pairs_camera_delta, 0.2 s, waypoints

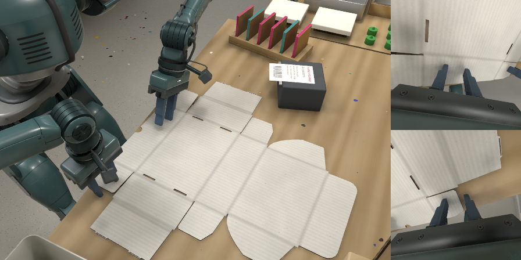R -194 116 791, 8 63 77, -61 64 -46, 36. L -78 -31 925, -18 88 44, -48 31 -82, 35. Base. Camera 660, 0 -70 -71

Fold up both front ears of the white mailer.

R: position x=+2 y=+1 z=+3 rotation rx=+0.3 ry=+0.0 rz=+0.0 grip=+1 | L: position x=+0 y=+5 z=+5 rotation rx=+0.0 ry=-0.3 rz=+0.3 grip=+1 | base forward=+0 left=+0 turn_left=+0.0
